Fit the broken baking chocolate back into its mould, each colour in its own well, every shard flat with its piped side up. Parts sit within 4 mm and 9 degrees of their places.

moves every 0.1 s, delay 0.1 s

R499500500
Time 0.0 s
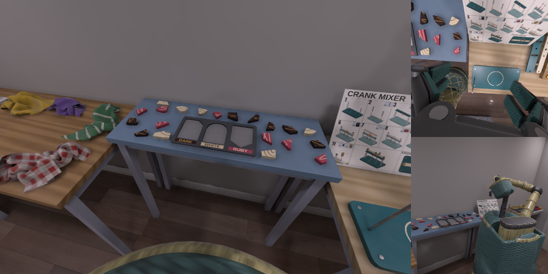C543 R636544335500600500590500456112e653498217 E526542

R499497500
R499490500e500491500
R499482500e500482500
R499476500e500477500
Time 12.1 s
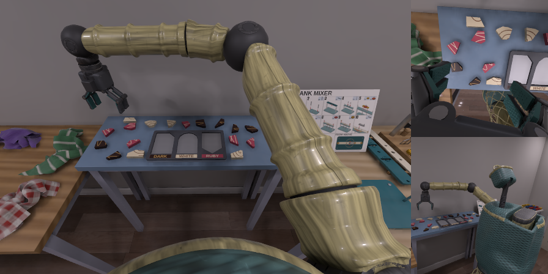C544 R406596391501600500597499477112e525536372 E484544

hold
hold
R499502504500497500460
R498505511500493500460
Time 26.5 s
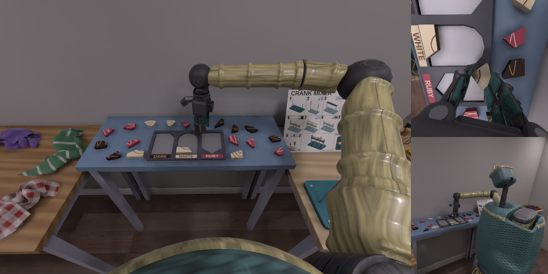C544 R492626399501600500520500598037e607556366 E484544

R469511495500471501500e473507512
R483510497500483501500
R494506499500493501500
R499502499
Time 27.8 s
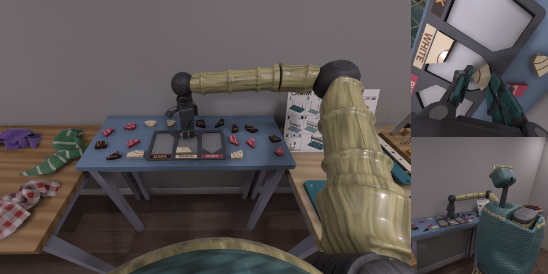C544 R478632397500600500475500597037e595559372 E484544

R499504502
hold
hold
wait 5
R499500499500500500510
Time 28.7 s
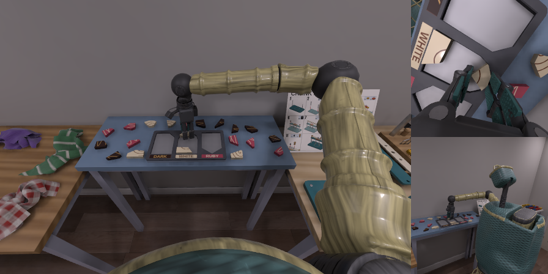C544 R478633397500600500475500597037e594559372 E484544

R499500499500500500506
hold
hold
R500499500
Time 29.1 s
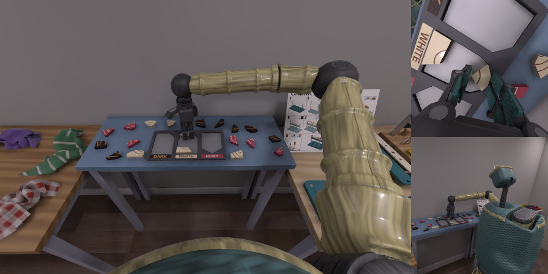C544 R478633397500600500475500597043e594559372 E484544

hold
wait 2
R500492500
R499484500500500500516
R495483503500501500500
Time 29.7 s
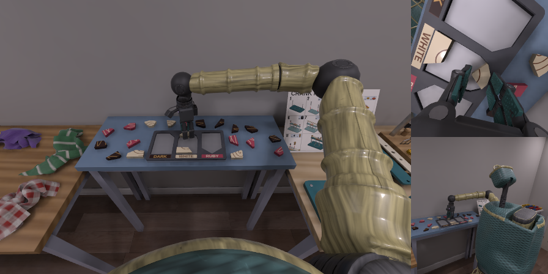C544 R478631397500600500475500597043e594559372 E484544

R489488509500503500500
R476494521500508500500e475499508
R463498531500512500500e460501512
R456501536500514500500e451501513
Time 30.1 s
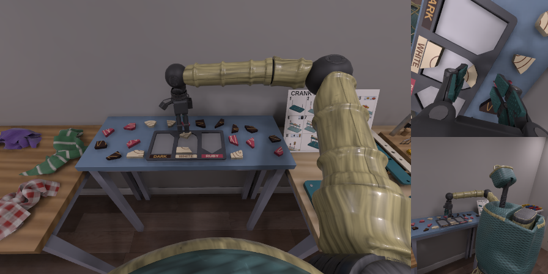C544 R470627404500600500483500599059e588556374 E484544

R454502538501515500500e447503512
R460506534501513500500e453506509
R470510526501510500500e464507506
R483509515
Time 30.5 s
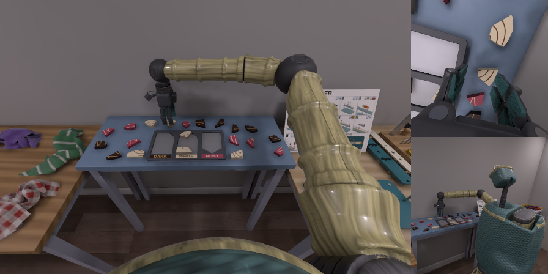C544 R453629419501600499503501600059e567557378 E484544

R493505506501502501500
R499502501
hold
hold
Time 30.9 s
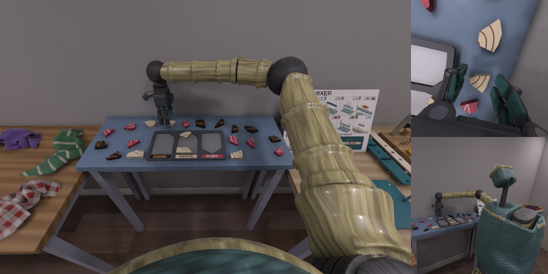C544 R450631422500600499506500600059e561559379 E484544

hold
R500504499
R500509500
R500511500
R500510500
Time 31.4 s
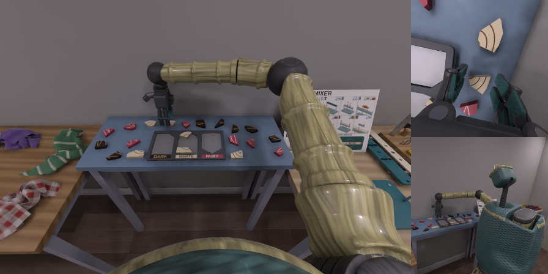C544 R450633422500600500506500600059e561560380 E484544

R500507499
R500504499
R499502500
hold
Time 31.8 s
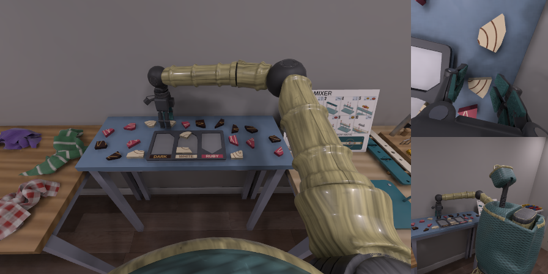C544 R450636422500600500506500600059e561561380 E484544

hold
R500499500500500500495
Re502504500
R500500499
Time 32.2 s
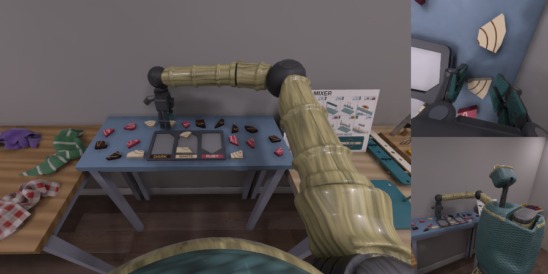C544 R450637422500600500506500600056e561561380 E484544

R500501499
R500500500
R500500500500500500487
hold
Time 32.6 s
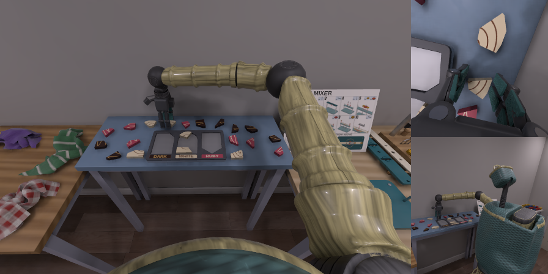C544 R450636422500600500506500600054e561562380 E484544

hold
hold
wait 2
R500487500
R500474499500499500500
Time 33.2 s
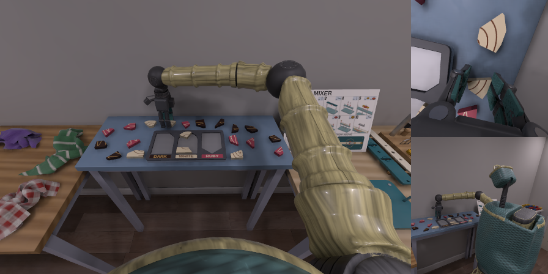C544 R450636422500600500506500600046e561562380 E484544

R502473496500495500500e504488498
R505481491500489499500e508494498
R511490482500477500500e516497498
R517496473500465500500e525500497
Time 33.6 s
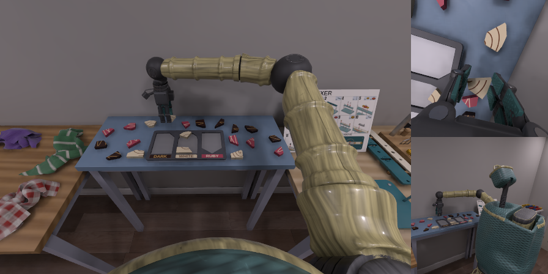C544 R452626419500600500493500600046e564557379 E484544

R522499467500459500500e529502496
R523500465500456499500e530503495
R523500464499454499500e530502494
R523500464499454499500e527502494
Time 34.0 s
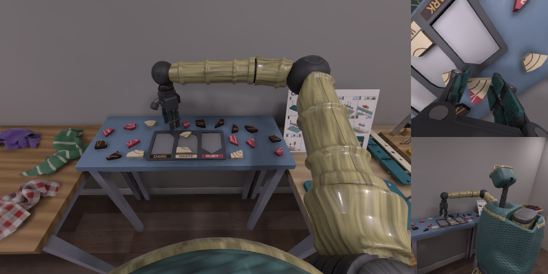C544 R461626405500600501436499577046e576557377 E484544

R522501464499455500500e529503493
R522502465499456500500e527505493
R519505470499462499500e522505494
R514507478499471499500e515505496
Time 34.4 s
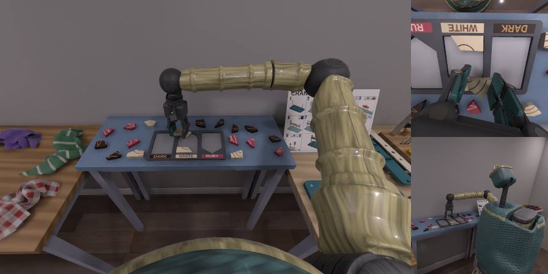C544 R471626390500600501402500520046e588558374 E484544

R507507487499483499500e509504498
R503505495500494500500e504503499
R500502499500499500500
R500500500
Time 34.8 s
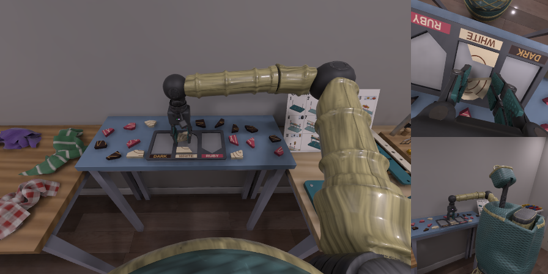C544 R474629385500600500400500499046e593560373 E484544

hold
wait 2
R499501500
R499502500
R500503500
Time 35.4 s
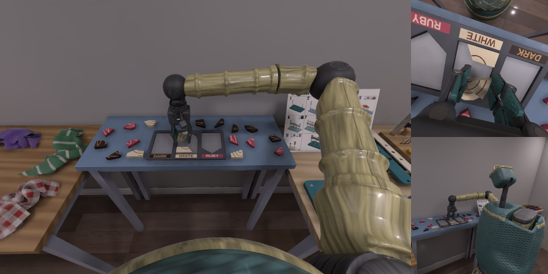C544 R474629385500600500400500499046e593560373 E484544

R500504500
R500504499
R500504499
R500504500
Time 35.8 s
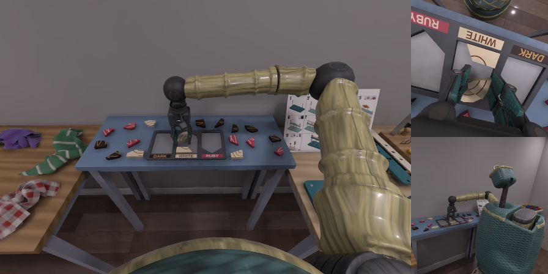C544 R474631385500600500400500499046e592561373 E484544

R500504500
R499503500
R498502501
R498502501
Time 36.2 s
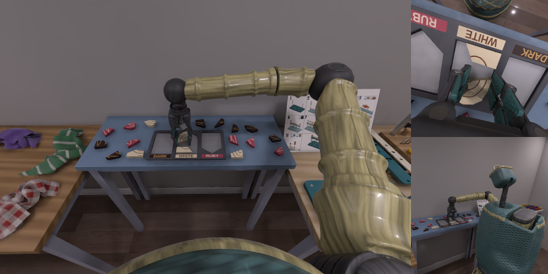C544 R474632385500600500400500499046e592561373 E484544

R499502501
hold
hold
hold
R499500499500500500510
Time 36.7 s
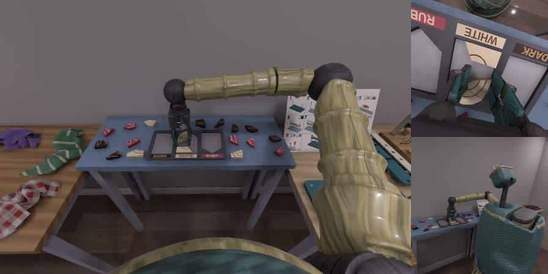C544 R473633386500600500400500499046e592561373 E484544

R499500500500500500506
hold
hold
hold
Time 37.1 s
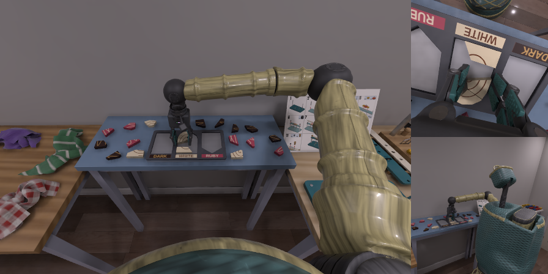C544 R473633386500600500400500499052e592561373 E484544

hold
R500491499e500500500
R499484499
R496484498500504500497
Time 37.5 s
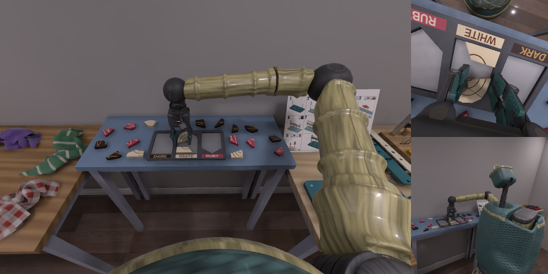C544 R473631385500600500400500499052e592562373 E484544

R489489496500510500500
R476493493500522500500e477493506
R464497489500534500500e465494509
R456500487500541500500e457495510
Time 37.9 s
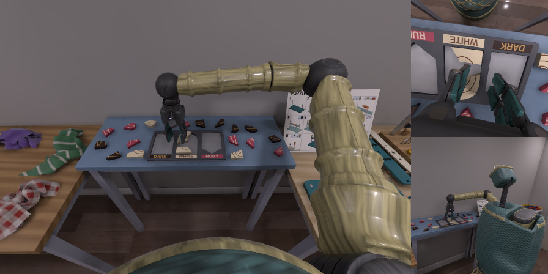C544 R466627383500600500403500523049e587559374 E484544

R454500486500543500500e454494509
R455500485500543500500e455493507
R455500485500543500500e455493505
R454501486500544501500e455494503
